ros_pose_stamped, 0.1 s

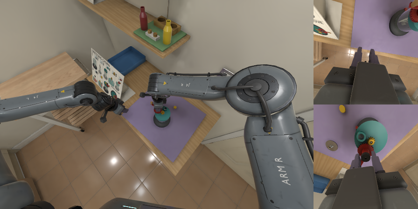R 498 36 1063, 0 0 -100, -99 -16 0, 34. L 455 247 1065, 26 -17 -95, -55 -83 0, 24. Base. Camera 221 8 1682, 43 6 -90, 13 -99 0
right_pose: {position: {x: 0.4979, y: 0.0364, z: 1.0628}, orientation: {x: -0.761, y: 0.649, z: -0.001, w: 0.001}}
right_gripper: {position: 0.0344}
left_pose: {position: {x: 0.4548, y: 0.2472, z: 1.0651}, orientation: {x: 0.945, y: -0.285, z: 0.150, w: 0.047}}
left_gripper: {position: 0.0244}
base: {forward: 0.0000, left: 0.0000, turn_left: 0.000}

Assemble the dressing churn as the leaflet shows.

right_pose: {position: {x: 0.4982, y: 0.0366, z: 1.0631}, orientation: {x: -0.763, y: 0.647, z: -0.001, w: 0.001}}
right_gripper: {position: 0.0184}
left_pose: {position: {x: 0.4549, y: 0.2471, z: 1.0654}, orientation: {x: 0.945, y: -0.285, z: 0.150, w: 0.047}}
base: {forward: 0.0000, left: 0.0003, turn_left: 0.000}
